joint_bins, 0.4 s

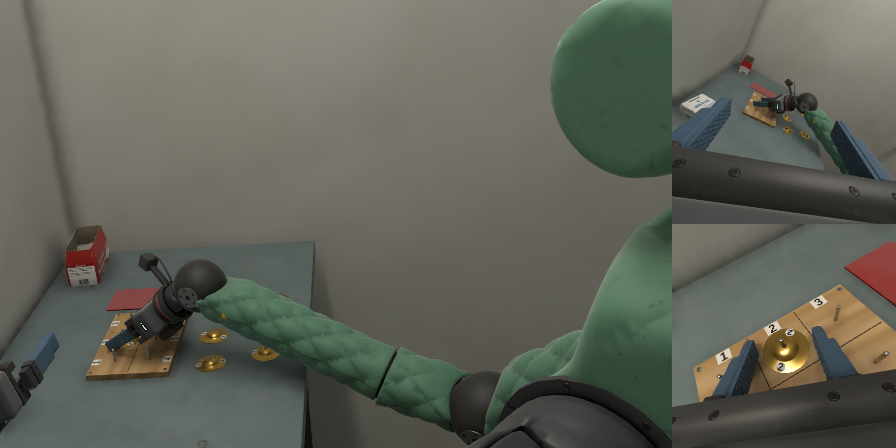R joints 44 7 -27 74 -157 56 1, 1072 -30 27, 75 33 -57, 41 -91 0, 60. L joints 25 64 -23 123 -95 20 4, 750 289 262, 70 -71 -7, -67 -69 29, 110. Torso joints 639. Camera -134 575 766, 67 -63 -39, -70 -71 -6

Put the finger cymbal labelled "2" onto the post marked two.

130 128 128 131 129 132 129 139 128 128 128 128 128 128 128 255 128
